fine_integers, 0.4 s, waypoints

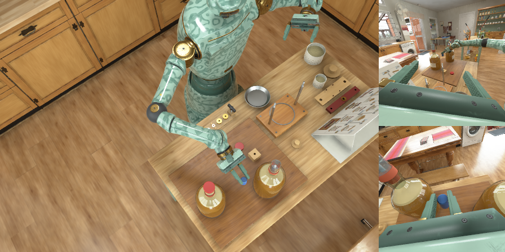R 709 -403 196, 85 -1 -53, -1 -100 -1, 26. L 417 178 363, 45 -89 -7, -86 -41 -30, 110. Base. Camera 949 -731 1545, -39 20 -90, 62 78 -9
70878,-40343,19576,-27422,308,-15231,2605,41686,17793,36332,15035,-12845,16991,11000,0,0,0

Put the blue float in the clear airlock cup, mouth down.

70250,-33852,32832,-27208,-355,-15050,2220,41695,17806,36323,15044,-12847,16990,11000,14,0,0
